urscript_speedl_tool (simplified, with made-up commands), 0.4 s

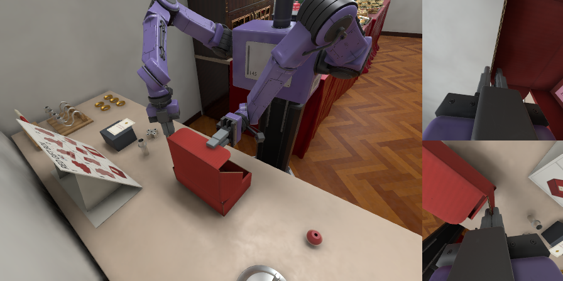R -177 424 505, 3 99 -15, -99 1 -12, 6. L -29 388 404, -62 -3 -79, -3 100 -2, 14. Base. Camera 1393, -6 67 74, 100 9 0

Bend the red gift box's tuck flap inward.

right: speedl(in_tool([0.000, 0.000, 0.000, 0.00, 0.00, 0.00]), a=5)
right: rq_move(254)
left: speedl(in_tool([0.000, -0.089, -0.025, -1.26, -0.01, 0.02]), a=5)
left: rq_move(179)
set_base([0.000, 0.000, 0.000])
